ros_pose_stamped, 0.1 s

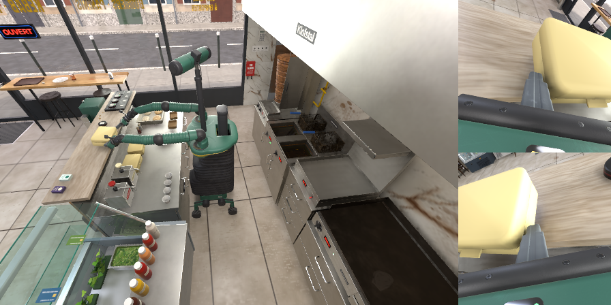R 879 -113 323, 79 33 -51, 28 -94 -18, 0. L 881 112 327, 80 -33 -50, -27 -94 19, 0. Base. Camera -55 1448 1435, -7 -72 -69, -100 10 0
right_pose: {position: {x: 0.8792, y: -0.1130, z: 0.3232}, orientation: {x: -0.865, y: -0.082, z: -0.472, w: 0.146}}
right_gripper: {position: 0.0000}
left_pose: {position: {x: 0.8814, y: 0.1123, z: 0.3269}, orientation: {x: 0.863, y: -0.076, z: 0.477, w: 0.150}}
left_gripper: {position: 0.0000}
base: {forward: 0.0000, left: 0.0000, turn_left: 0.000}

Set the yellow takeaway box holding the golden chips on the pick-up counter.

right_pose: {position: {x: 0.8790, y: -0.1072, z: 0.3240}, orientation: {x: -0.864, y: -0.085, z: -0.473, w: 0.152}}
left_pose: {position: {x: 0.8803, y: 0.1065, z: 0.3271}, orientation: {x: 0.862, y: -0.079, z: 0.476, w: 0.155}}
base: {forward: 0.0076, left: -0.0029, turn_left: 0.009}
